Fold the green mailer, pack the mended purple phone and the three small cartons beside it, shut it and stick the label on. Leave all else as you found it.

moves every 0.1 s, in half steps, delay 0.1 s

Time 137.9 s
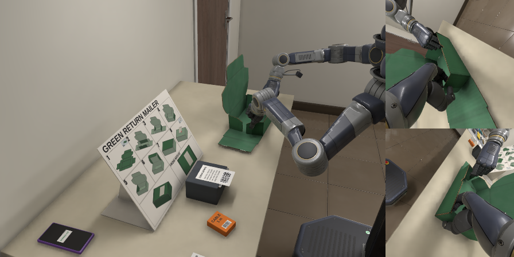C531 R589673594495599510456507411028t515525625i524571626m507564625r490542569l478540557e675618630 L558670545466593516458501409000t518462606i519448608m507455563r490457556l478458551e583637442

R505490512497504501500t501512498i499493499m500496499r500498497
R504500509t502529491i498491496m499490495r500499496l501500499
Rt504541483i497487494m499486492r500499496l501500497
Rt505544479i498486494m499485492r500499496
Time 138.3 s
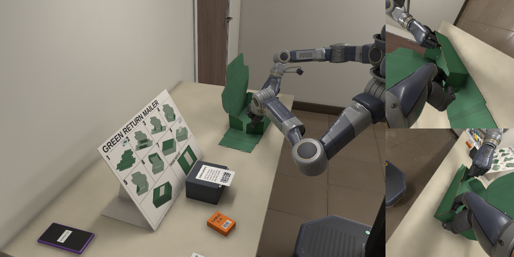C531 R590672596495599510455507411017t515527625i523560624m506559623r490543568l479540559e676618630 L558670545466593516459501409000t519462606i519447608m507455563r490457556l478458551e583637442

Rt505544479m499489496r500499496l500500498
Rt504543478i500496498m499495498r500499496l500500498
Ri500499500m500498500r500500497l500500498 Lt502480486i505522483
Rm500498499r500500497l500500498
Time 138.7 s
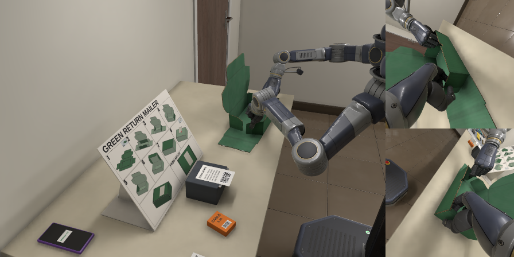C531 R590672596496599512456509410005t517531624i522552621m505551620r489545565l479542557e676617630 L558670545466593516459501409000t519462606i519447608m507455563r490457556l478458551e583637442

R497494501t502540480r500500497l500500498
Rt502540479i499498499r500500496l499500498
Rl499500498
R497498501490506506500i500498499l499500498
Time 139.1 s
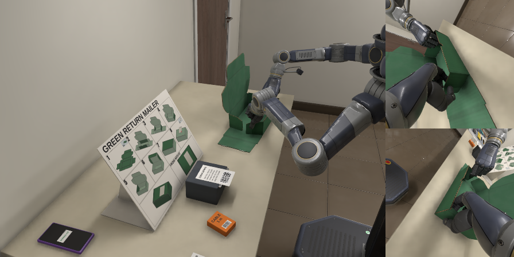C531 R590672596497599512457509410004t516532624i522552621m506551621r489547564l478544556e675617630 L558670545466593516459500409000t519462606i519448609m507455563r490457556l478458551e583637442

R497504501487506506500
R498508499486506508500
R498510499485506510500t502539479
R498508499486504508500t501539479m500498499
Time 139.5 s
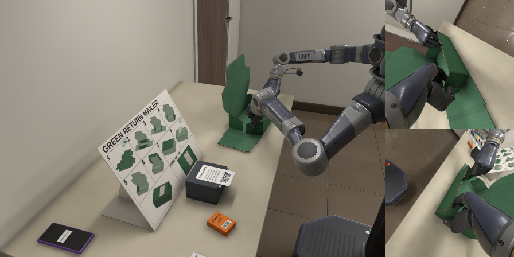C531 R590674596495599509456505410004t516532624i522552621m506551621r489548563l478545554e677620630 L558670545466593516459500409000t519462606i519448609m507455563r490457556l478458551e583637442

R497508501t501539480i500499500m500498500
hold
Rm500499500
Rt500539480
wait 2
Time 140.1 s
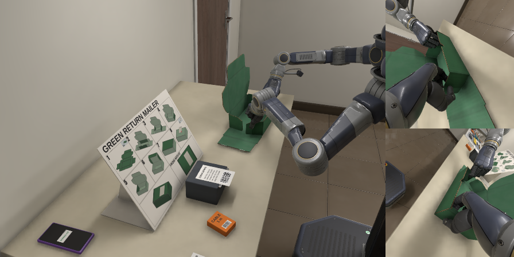C531 R590674596493600507457503410005t516532624i522552621m506551621r489548563l477545554e677621629 L558670545466593516459500409000t519462606i519448609m507455563r490457556l478458551e583637442

R497516501t498534484i500502501m500502501
R498524499t497530487i500505502m500504502e512518495
Rt502526490i500502500m500499499
R499524502490506501500t501524491i500501500m500498498l501498500
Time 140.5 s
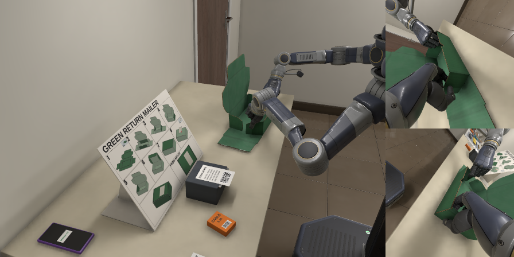C531 R590674596492599507456502410009t516531624i522555623m506554623r489548562l477545554e678621629 L558670545465592516459500409000t519462606i519448609m507455563r490457556l478458551e583637442

Rt501523492m500498499
Rt500522493i500502501m500500499
R501522503t500522493m500501500l501498500
Rt500521493
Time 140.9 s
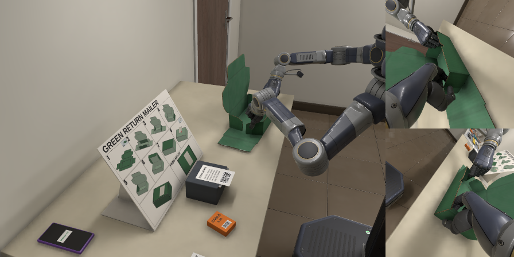C531 R590674596491599506456502410011t517529624i522556623m506554621r489547561l477544553e678621629 L558670545466593516459501409000t519462606i519448609m507455563r490457556l478458551e583637442

Ri500501500
Rt500521494l501499500
Rt500524493i500499500m500499500l501498500
R501516503t502536486i499493498m499493497 Lt502480487i506522482
R501512503t503542481i499490496m499490495
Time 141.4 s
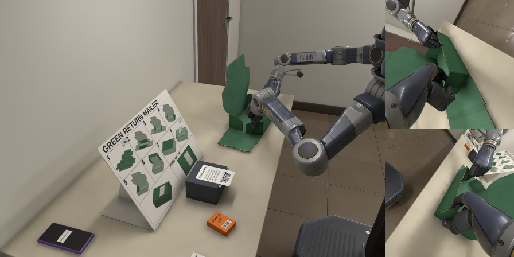C531 R589674596491599506456502410012t517528624i522557623m506554622r489547561l478544553e678621629 L558670545466593516459501409000t519462606i519448609m507455563r490457556l478458551e583637442

R501510503t503542480
Ri500496498m500494497 Lt501484490i504519486
Ri500499500m500497499 Lt500493497i502508496
Lt500501500i500499500
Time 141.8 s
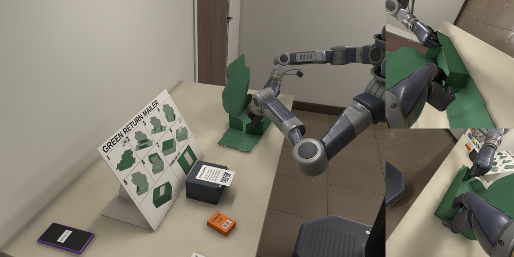C531 R590674596492599507457503410004t517530624i522550620m505549620r489547562l478544553e677620629 L558670545466593516459500409000t519462606i519448609m507455563r490457556l478458551e583637442

Rm500497498 Lt500502500i499498500
Lt500504500i497497499
Lt500505501i499496500
Lt499510501i498488499m500502504r500500503l500500502
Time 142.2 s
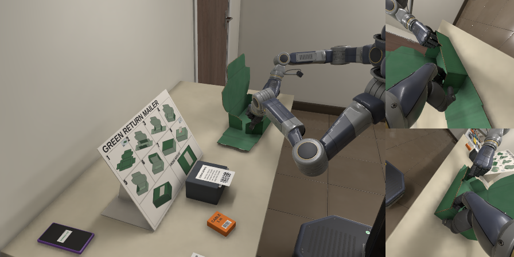C531 R590674596492599507457503410004t518531624i522550621m505549620r489547562l478544553e677621629 L558671545466593516458500409000t519465606i519445609m506454562r490457556l478458551e583637442

Lt498516502i498481499m500504507r500500504l501502505
Lt498512501i498485499m500501508r500501505l500501503
Lt499507501m500500512l501502505
Rt502540480 Lt500502499m500499512r500503504l500501504
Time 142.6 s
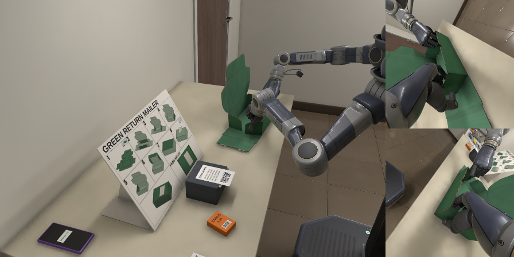C531 R590674596492599507457503410004t518531624i522550621m505549620r489547562l478544553e677621629 L558671544466593516458500409021t517479607i517428608m506458566r490457560l479460555e583637442

Lt500501499m499498511r500502504l501501503
L502510501m499498510l500500502
Rm500497498 L500488500m499497509r500500502
L498462499t499502500i500498500
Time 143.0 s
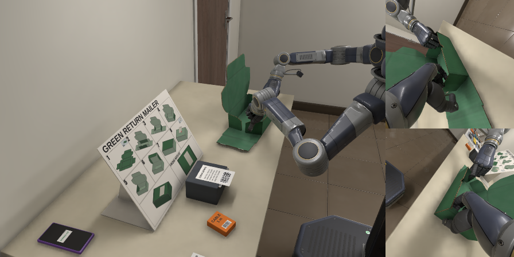C531 R590674596492599507457503410004t518531624i522550621m505549620r489547562l478544553e677621629 L558669544466593516458500409025t517481607i516426608m506457576r490460565l479461559e583636442

L493444496497500493500m500498505
Ri499497498r500499499l500499499 L488440488494502487500t499503501i499497500m500500503
Rt501536482i499494497m500493497 L477444480491502480500t499505503i499496503m500502500e470450512
Rt501534482m500492496r500499499l500499499 L469448474489502475500t500503501i500497501m500502494
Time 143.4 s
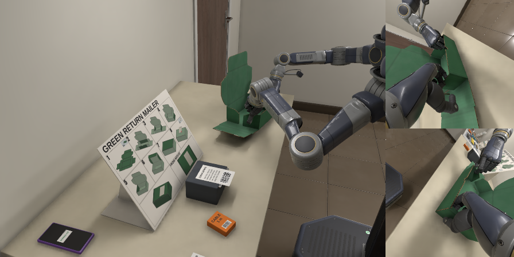C531 R589674596491600504455500411003t518536623i522554622m505553621r489546561l478543552e678622629 L556658543472595513457500410030t516483607i516422608m506455583r490460566l478461560e577628444

Rt501533483i499491496m500490495r500499499 L464450471488502474500t499506507i499494508
L465452472488502474500i500495508m501500494
L479468485492502482500i500497506
Li500501500m500500498
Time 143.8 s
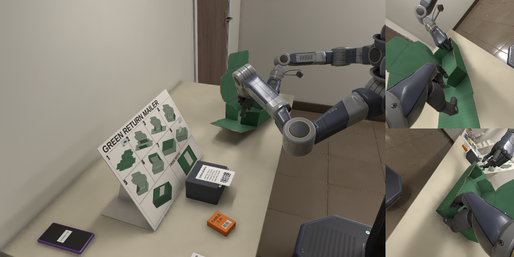C531 R589674596491600503454499411003t518536623i522555622m506553621r489546560l478542551e679622629 L548648537491599505456500410040t515490614i515414617m506457576r490460566l478461560e573619449

L503500499
hold
hold
Lt512495503i500493501m500500504r500500501
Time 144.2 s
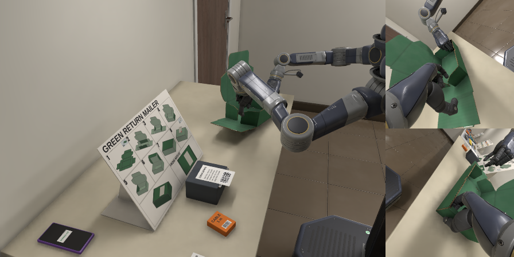C531 R589674596491600503454498411003t518536623i522555622m506553621r489546560l478542551e679622629 L549647537493600504456500410039t515490615i515416616m506457574r490460566l478461560e573619449

Lt539476500i502475501m499492528r500501513l500501503
Lt554454488i505454490m497452550r496477546l497494527
Lt544437471i510454482m498407533r493427549l488462544
Lt512433462i509469481m500406501r492397514l478427527
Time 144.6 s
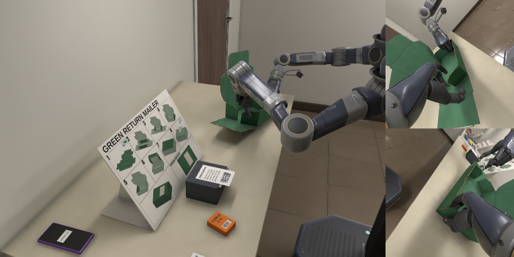C531 R589674596491600503454498411003t518536623i522555622m506553621r489546560l478542551e679622629 L549647537492600504456500410039t563459612i518379613m504431619r489452600l481458578e573619449

Lt488448467i507487490m501442480r497424489l482427499
Lt484473482i503495495m501480486r500469483l496456484
Lt489491496i501505504m500498498r501496496l500486489
Lt497500502i498527514m500517510r501508505l502498498
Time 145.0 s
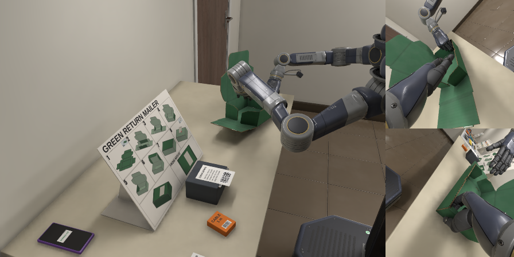C531 R589674596491600503454498411003t518536623i522555622m506553621r489546560l478542551e679622629 L549647537492600504456500410028t562398573i526358598m504352607r483361604l459382590e573619449

Lt502504504i497547512m500542512r502529512l504513507
Lt503506505i497551500m500552503r503547506l507533509
Lt504505504i499532495m500541495r502545498l507541503
Lr501530491l504531495
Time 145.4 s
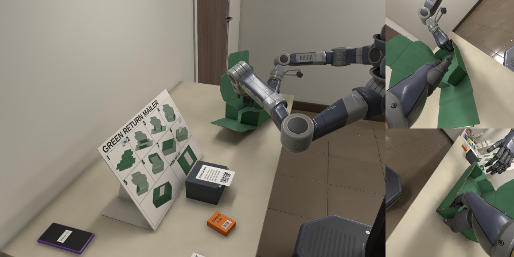C531 R589674596491600503454498411003t518536623i522555622m506553621r489546560l478542551e679622629 L549647537492600504456500410000t562401577i523405611m504394619r485392615l463397597e573619449

Lt501501501i500504498m500508496l502517495
hold
Rt500532483i499492497r500499499 L500500500l501504498
L490506508500504500500l500502498
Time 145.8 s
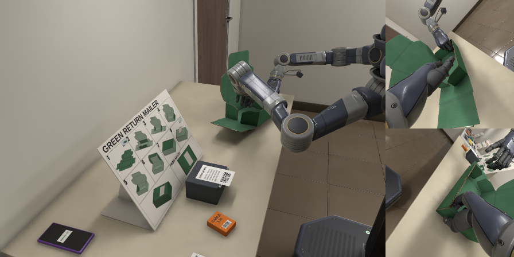C531 R589674596491600503454498411003t518536623i522555622m506553621r489546560l478542551e679622629 L549647537492600504456500410000t564404580i523419606m504415612r486422606l468430593e573619449

L481514521500510500500
L477516526500512500500
L477518523499512502500
L482524515499508502500
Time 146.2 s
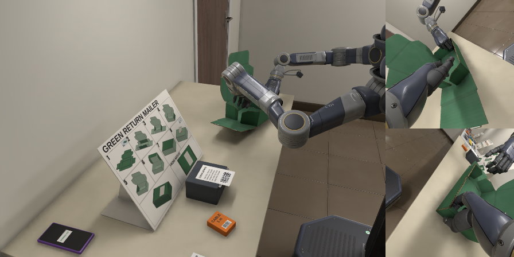C531 R589674596491600503454498411003t518536623i522555622m506553621r489546560l478542551e679622629 L544650541493600504450500414000t564404580i523419605m504415612r486422606l468432591e571618457

L487530506500504500500e498500515
L490536497502502501500
L494536490
L497538486
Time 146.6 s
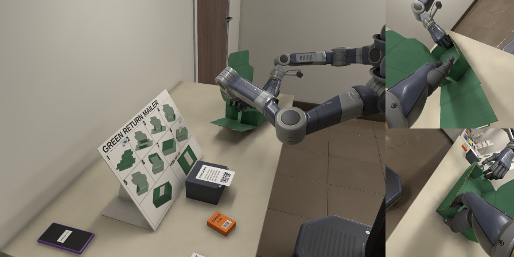C531 R589674596491600503454498411003t518535623i522554621m506553621r489546560l478542551e678622629 L541657542493600505447500415000t564404580i523419605m504415612r486422606l468432591e571620458

L495540488i500501500
L497542489
Rt500535483i499494498 L499542490i501501500
Rt499536482i499495498 L502534492
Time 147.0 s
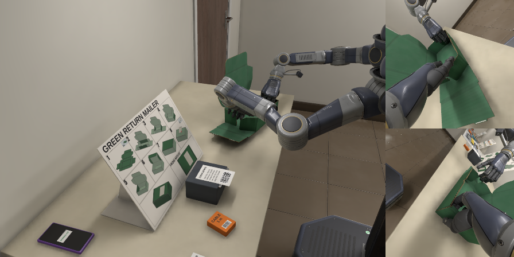C531 R589674595492600505456501410003t518533624i522553621m506550620r489547561l478542551e677621629 L540665539493600506447501415000t564404580i522420604m504415612r486422606l468432591e573624457

Rm499495497r500498499 L509526493
L512518495i501499502
L515520495i501497504
hold
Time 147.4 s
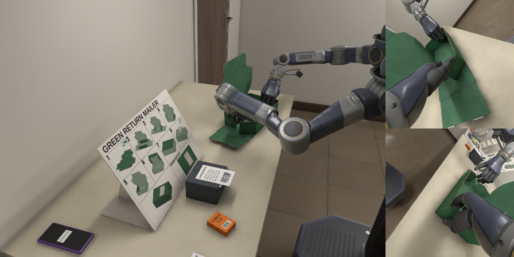C531 R589674595493600506456503410003t518533624i522552621m505550620r489547561l478543551e677621629 L540668538493600506447502415000t564404580i523423602m504415612r486422606l468432591e574626456

Li502494505
Li502492505
Rt499537481 Li502491505
L510518499i502490506
Li503489506
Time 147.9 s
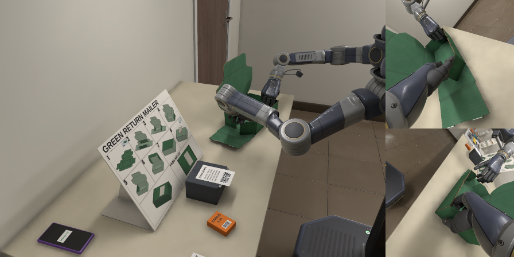C531 R589674595493600506456503410003t518533624i522552621m505550620r489547561l478543551e677621629 L540668538493600507448503415000t564404580i522425601m504415612r486422606l468432591e574627455

Li503489507
R502510504r501498499 L510518503i503489506
L503512514493504503500i503490506
L500506523493508503500
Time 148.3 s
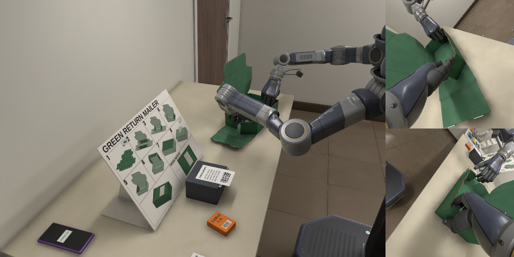C531 R589674596493600506456503410003t518533624i522552621m505550620r489547561l478543551e677621629 L540668538494600507448503415000t564404580i523419604m504415612r486422606l468432591e574626456

Rt498538481 L504506525
L511508521i502496503
L513514513i502498502
L514518504m499499500e501502498
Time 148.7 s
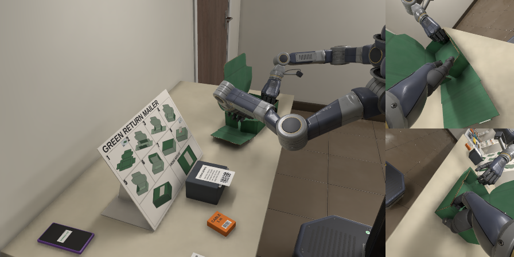C531 R589674596493600506456503410003t518533624i522552621m505550620r489548561l478543551e677621629 L541667542494600507445502416000t564404580i523414608m506417611r486422606l468432591e573625460

Ri500496498 L515522498i503500501e502502492
L516522493i503501501m498499500
L512518495i502502500r501500500
Rt498534482i499493497m500492496r500499499 Li499505497
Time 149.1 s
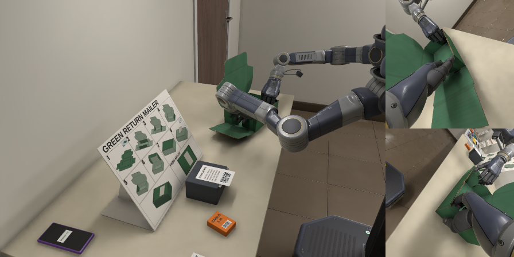C531 R590674596492600505455501411003t518535623i523554622m505552620r489547561l478542551e678621629 L543670542493600506445501416000t564404580i525415609m504416611r486422606l468432591e574626458

Lm501500500
hold
Rt498534483 Li499501499r499500500
hold
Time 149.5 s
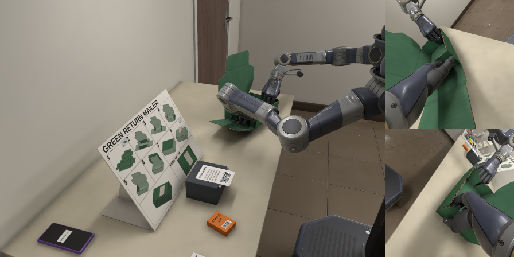C531 R590674596491600504454499411003t517535623i523554622m505552620r489546561l478542551e679622629 L543670542493600505445500417000t564404580i524419606m505416611r487422606l468432591e574626458

L503500499
hold
L499484495
L490448485
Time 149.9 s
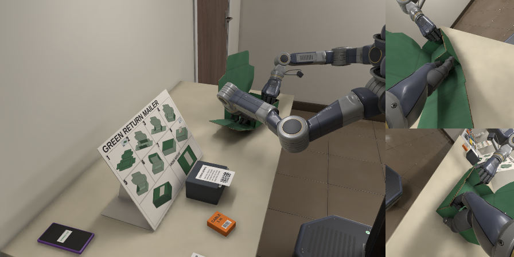C531 R590674596491600503454499411003t517535623i523554622m504552620r489546561l478542551e679622629 L543669541492600505445500416000t564404580i523419605m505416611r486422606l468432591e573625457

L490418485
L498408499e483452501
L504416521501500503500
L504434549507502509500
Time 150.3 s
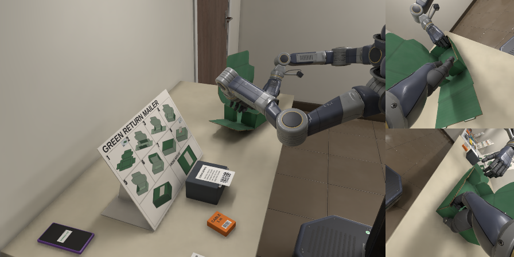C531 R590674596491600503454499411003t517535623i523554622m504552620r489546561l478542551e679622629 L542651542491599505445500416000t564404580i523419605m505416611r486422606l468432591e570616458

L502452571511506513500
L499462581511506516500
L500474567510504515500
L501488533
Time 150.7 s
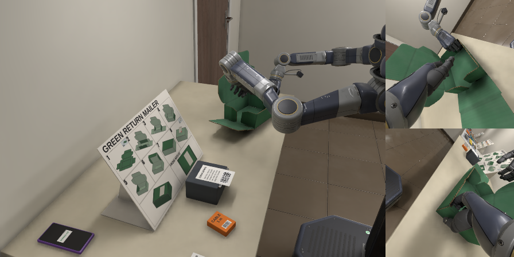C531 R590674596491600503454499411003t517535623i523554622m504552620r489546561l478542551e679622629 L542642556483598513442500418000t564404580i523419605m505416611r486422606l468432591e569613466

hold
L499500497
hold
Lt502502501i500500501
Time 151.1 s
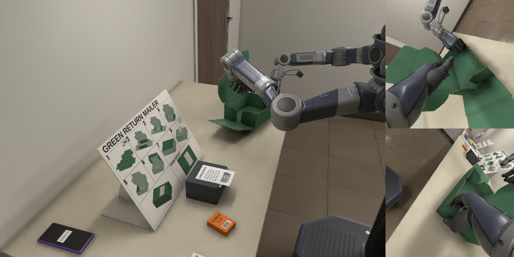C531 R590674596491600503454499411003t517535623i523554622m504552620r489546560l478542551e679622629 L541641559481597514442500419000t564404580i523419605m505416611r486422606l468432591e569612468

Lt511517511i500495510m500498503r501503499
Lt508548530i500486518m500491508r501517492l502508497
Lt484576542i501475515m501486512r502532477l505520489
Lt446583533i501482508m501486510r503530470l508526477
Lt448559516m501488506r502519471l507521475
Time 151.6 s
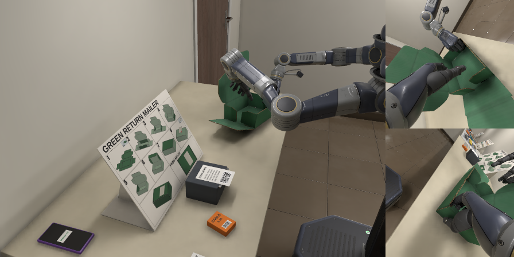C531 R590674596491600503454499411003t517535623i523554622m504552620r489546561l478542551e679622629 L541641559481597514442500419048t565463617i524397624m506403622r488447590l472446584e569612468

Lt467535500m500493502l507509483
Lt487516496
Rt497533483i498492497r500499499 Lt492507498r500501497l502500496
L500512504495504504500t494492500i500508500m500508500
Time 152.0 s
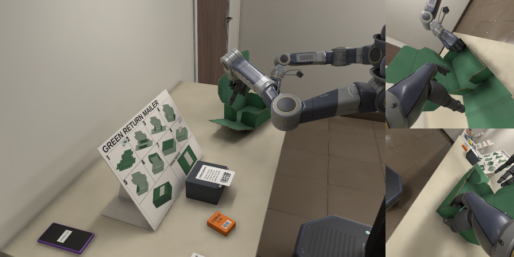C531 R590674596491600503454499411003t517535623i523554622m504552620r489546560l478542551e679622629 L541642559481597514442500419096t519511624i524396625m506394625r490459567l478461563e569612468

L499536518485510510500t497484501i500512500m500512500e499486537
L498554522482510510500t499485501i500512500m500512500e500488542
L497560512489506507500t500488500i500512500m500512500
L497558498t500488500i500513500m500512500
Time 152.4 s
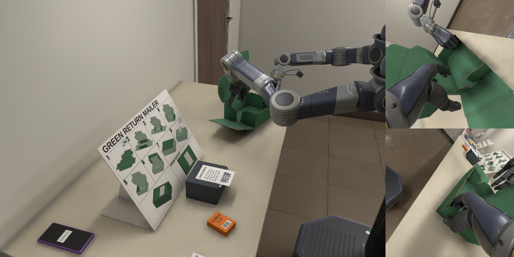C531 R590674596491600503454499411003t517535623i522555622m504552620r489546560l478542551e679622629 L541650562476597506437489423073t515496625i524409625m506407625r490460566l479461560e569612475

L497550493t500487500i500512500m500512500
L497534493500500500500t500489500i500512500m500512500
L499516497t500492500i500505500m500511500
Lt500498500i500505500m500505500
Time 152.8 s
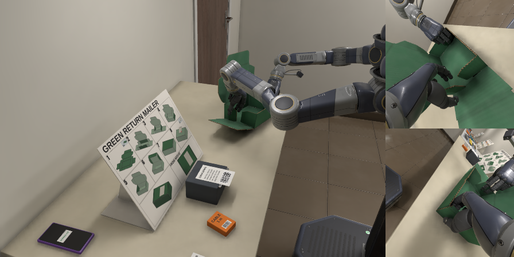C531 R590674596491600503454499411003t517535623i521555622m504552620r489546560l478542551e679622629 L540660561475597505437488423043t515482625i524425625m506422625r490460566l479461560e570616474

Lt500502500i500501500m500501500
Lt501492498i499506499m500504499r500500499l500500499
Lt500498500i500502500m500503500r501500500
Lt500496500i500504500m500505500
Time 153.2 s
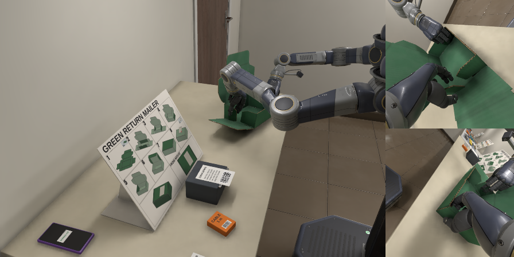C531 R590674596491600503454499411003t517535623i521555622m504552620r489546560l478542551e679622629 L540660561475597505437488423032t515476624i523430625m506429625r490460566l479461560e570616474

Lt500498501i500503501m500504501
Lt500496500i500504500m500505500
Lt500496500i500505500m500505500r499500500
Lt500495500i500506500m500505500
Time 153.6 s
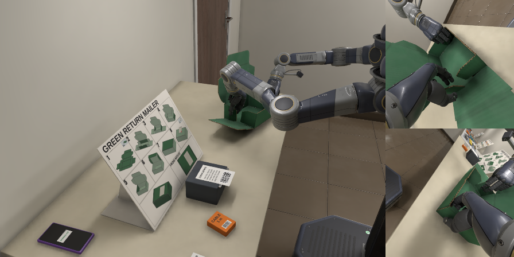C531 R590674596491600503454499411003t517535623i521555622m504552620r489546560l478542551e679622629 L540660561475597505437488423025t515474624i523434625m506434625r490460566l479461559e570616474

Lm501505500
Lt500496500i500505500m501505500
Lt500496500i500506500m500505500
Rt496533483i499491496 Lt500495500i500506500m500505500
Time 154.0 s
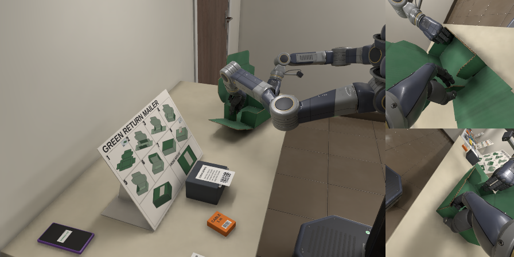C531 R590674596491600503454499411003t517535623i521555622m504552620r489546560l478542551e679622629 L540660561475597505437488423015t515469625i523439626m507439625r490460566l479461559e570616474

Lt500495500i500506500m500505500
Lt500495500i500506500m500505500
Lt500495500i500506500m500506500
Lt499495500
